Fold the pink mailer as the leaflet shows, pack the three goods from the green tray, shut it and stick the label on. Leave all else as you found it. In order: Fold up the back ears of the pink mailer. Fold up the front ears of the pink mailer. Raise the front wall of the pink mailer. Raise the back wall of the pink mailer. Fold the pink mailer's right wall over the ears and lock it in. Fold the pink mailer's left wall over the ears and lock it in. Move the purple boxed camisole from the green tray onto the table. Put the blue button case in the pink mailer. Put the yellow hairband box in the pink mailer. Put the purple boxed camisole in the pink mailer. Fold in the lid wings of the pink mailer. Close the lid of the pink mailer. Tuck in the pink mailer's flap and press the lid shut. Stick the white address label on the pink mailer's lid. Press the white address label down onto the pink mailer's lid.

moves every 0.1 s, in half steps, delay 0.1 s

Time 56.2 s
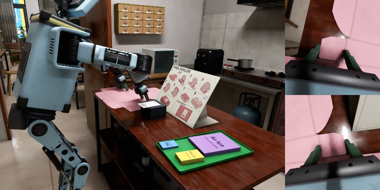C518 R507622582536590523552501414071e499544499 L465622649538590521551499414071e372555656

R494490509492504495500 L506492491509496506500
R492484510499500498500 L507486488501500502500
R492478510508496505500 L506480487493504497500
R490474511513494508500 L506476484487506492500
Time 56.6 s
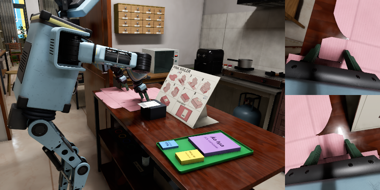C518 R507620583540590518550495413071e499542501 L466620649534590527553505415071e374554655

R489472512516492511500 L508474483484508489500
R486470516519490511500 L509472480481510489500
R486472516519490511500e509488470 L509474477481512489500
R488482515514492507500 L507484481
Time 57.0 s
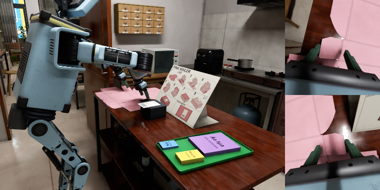C518 R505614584533590529554507416071e500540495 L466614648540590516549494413071e369552658

L506496487492504495500
hold
R494500509 L505504490
R492498510506496506500 L506502487493504497500
